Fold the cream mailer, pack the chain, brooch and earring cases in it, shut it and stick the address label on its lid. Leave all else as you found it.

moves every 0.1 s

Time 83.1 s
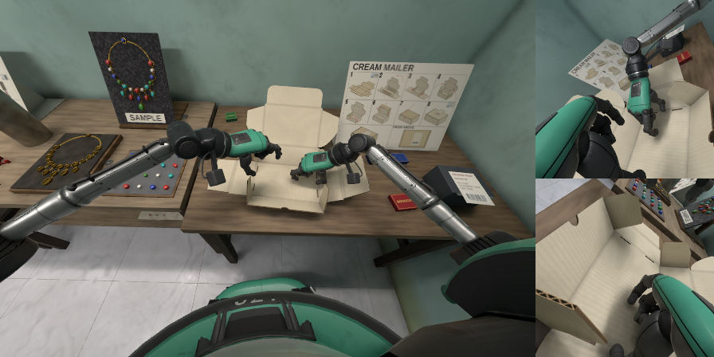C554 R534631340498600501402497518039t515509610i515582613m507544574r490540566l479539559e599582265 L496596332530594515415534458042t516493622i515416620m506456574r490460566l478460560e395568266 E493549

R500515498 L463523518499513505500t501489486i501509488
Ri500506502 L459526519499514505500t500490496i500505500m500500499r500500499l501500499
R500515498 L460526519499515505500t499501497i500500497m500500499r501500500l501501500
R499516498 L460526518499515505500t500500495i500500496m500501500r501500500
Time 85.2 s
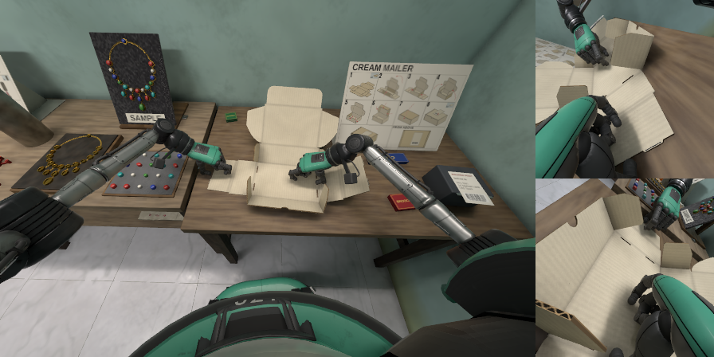C554 R533631340498600502402498518043t514505609i515581612m507544574r490540566l479539559e598583265 L455631348515599499402515508030t516484607i516422608m506457574r490460566l479461560e407568277 E493549

L510503500t501500500
L511503500
Ri499514504 L511504500
L510504500t501497499
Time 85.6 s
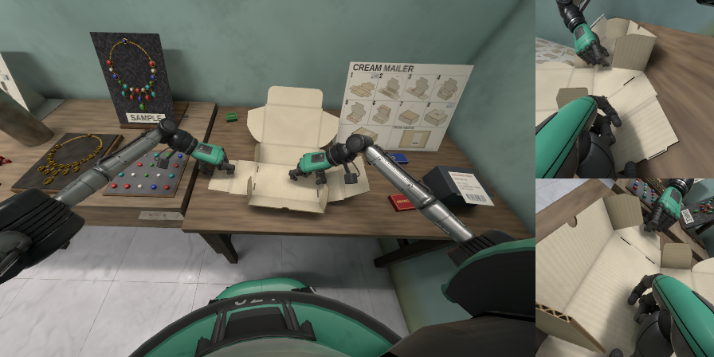C554 R533631340498600502402498518043t514504609i515581612m507544574r490540566l479539559e598583265 L458630348515599499401515507033t516487608i516422608m506457574r490460566l479461560e408568277 E493549

Rt500498502
Lt501495499
Ri499515503 Lt500494498
Rt500498502 Lt500493498
hold
Rt501498502 L509503500499501497500t500493498
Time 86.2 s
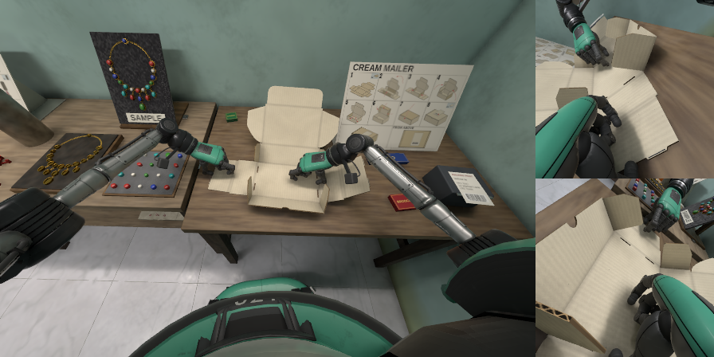C554 R534631340498600502402498518043t514504610i515581613m507544574r490540566l479539559e598583265 L458630348515599499401515507032t516487608i516422608m506457574r490460566l479461560e408568277 E493549

L509500500499501494500t500492498
L509497500499501491500t500492497
L509494500499500490500
L509491500498500490500t500491496
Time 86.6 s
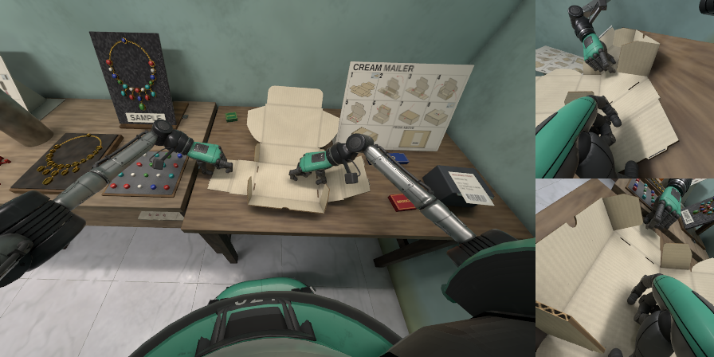C554 R534631340498600502402498518043t515504610i516581613m507544574r490540566l479539559e599583265 L458629348524597499403524507032t516486609i516422608m506457574r490460566l479461560e408569276 E493549

Rt501498502i498515503 L510490500498501489500t500491495
Ri498515502 L512488500499501491500
L513486500499501493500t499491495
L514487500
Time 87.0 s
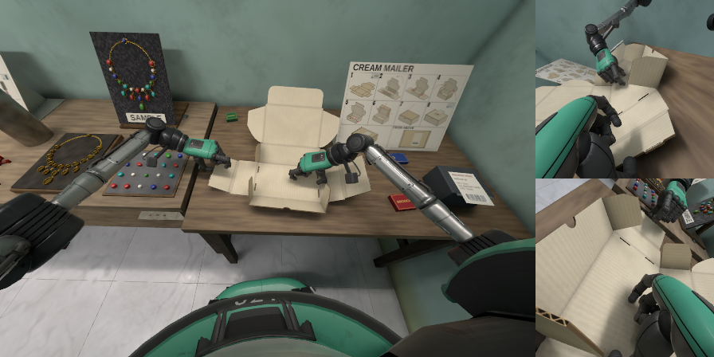C554 R534631340498600502402498518046t514503610i515585613m507544574r490540566l479539559e599583265 L458623348535594498407535507028t517482606i516422608m506457574r490460566l479461560e407570275 E493549

Ri499511503
Rt502499502 Lt499497498
R500518498498500500500i499510503 Lt499499499
Ri499509502 Lt499501500
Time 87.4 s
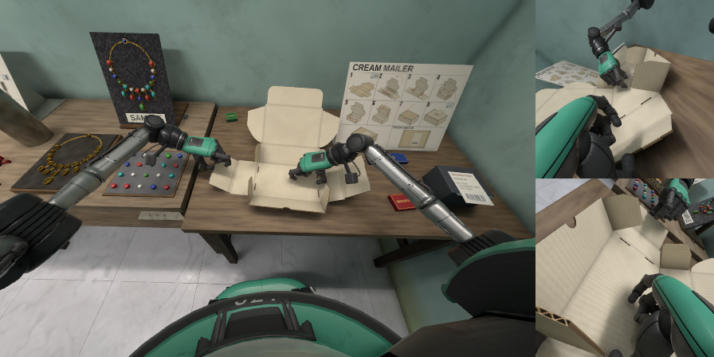C554 R534631340498600502402498518046t514503610i515585613m507544574r490540566l479539559e598583266 L459620348536593498407536507025t517479605i516422608m506457574r490460566l479461560e407569275 E493549

R500519498i499508502 Lt498502500
Lt498502501
Rt503499501i499507502 Lt498502500
Ri499506502
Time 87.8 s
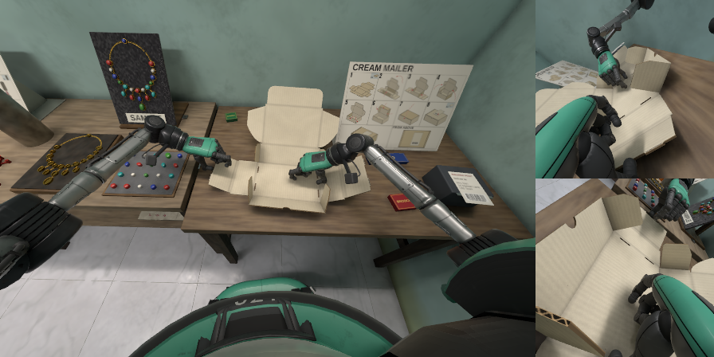C554 R534631340498600502402498518046t514503610i515585613m507544574r490540566l479539559e598583266 L459621348536593498407536507030t516484607i516422608m506457574r490460566l479461560e407570275 E493549

hold
Rt503499502i499505502 Lt498499499
L508502502
Ri499504502 L510499501499500498500
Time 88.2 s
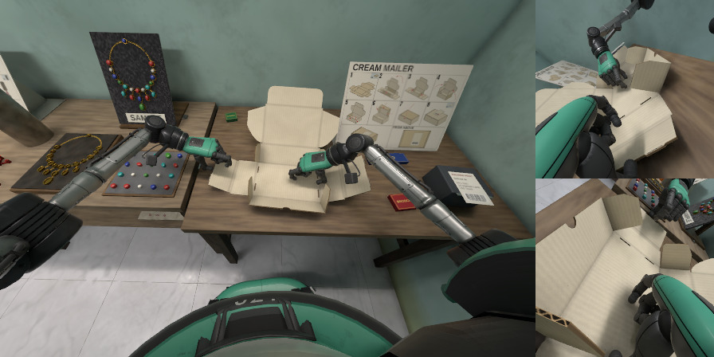C554 R533631340498600502402498518046t514503610i515585613m507544574r490540566l479539559e598583266 L459621348536593498407536507031t516485607i516422608m506457574r490460566l479461560e407570275 E493549

L512494500499500497500t498498499
Ri500503502 L516491499499500496500
L520491499499500496500t499497499
Ri500502502 L525492499
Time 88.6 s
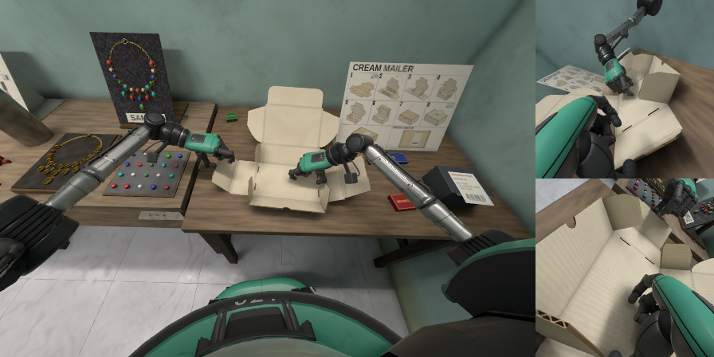C554 R534631340499600502402498518047t514502610i515584613m507544574r490540566l479539559e598583266 L464615347539592498408539506029t515484607i516422608m506457574r490460566l479461560e406570274 E493549

L525496499
Ri500501502 L509501501499501500500e500498502
L489506503
Ri500500502 L475515505499500500500t500502501
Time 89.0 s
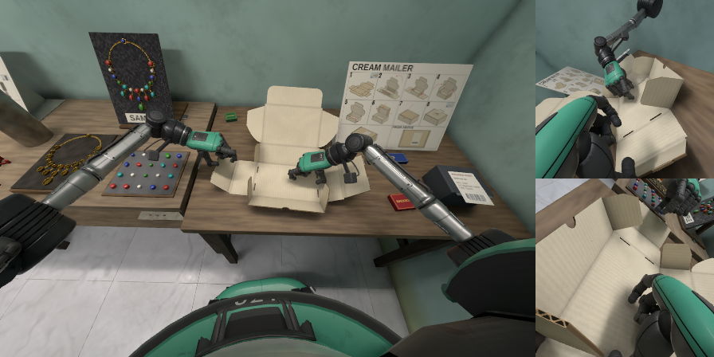C554 R533631340499600502402498518046t514503610i515585613m507544574r490540566l479539559e598583266 L464614347539592497408539507028t515482606i516422608m506457574r490460566l479461560e405569274 E493549

Rt503500502 L472523506
Ri500499502 L478529504t501502501
L488530503
Ri500498502 L504521502
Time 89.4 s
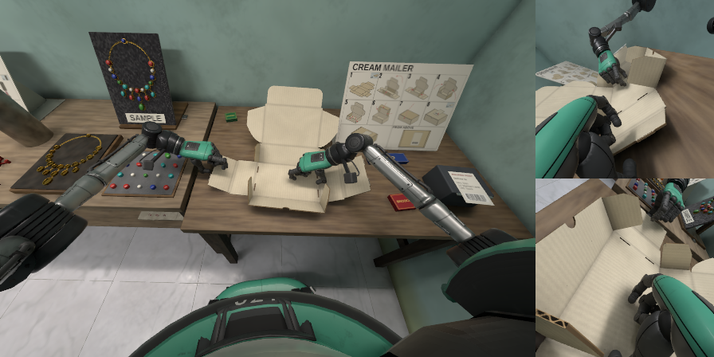C554 R533631340499600502402499518046t515503610i515584613m507544574r490540566l479539559e598583266 L456625347539592497408540506030t515484607i516422608m506457574r490460566l479461560e408571275 E493549

L516509500
Ri500497502 L521496500500500500500
L519487500500500499500
Ri500496501 L518481500500500497500
